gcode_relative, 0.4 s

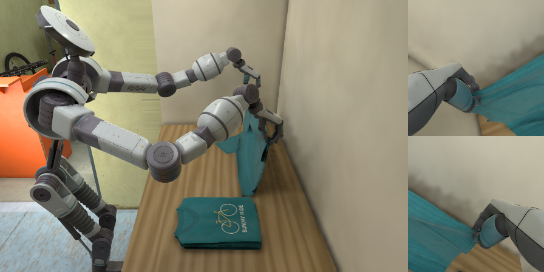R 913 -209 306, 0 -1 -100, 99 -14 0, 0, tips 22 52 151, 28 71 154, 6 68 153. L 998 400 304, -1 0 -100, -99 14 1, 0, tips 25 -50 152, 33 -71 155, 6 -70 154. Base. Camera 472 -1373 994, 11 87 -48, 99 -13 -1

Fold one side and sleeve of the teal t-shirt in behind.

T1 G91 G1 X1.0 Y-0.5 Z2.0
T2 G91 G1 X1.1 Y0.5 Z2.0 A0.0 B0.0 C0.0 S0.1
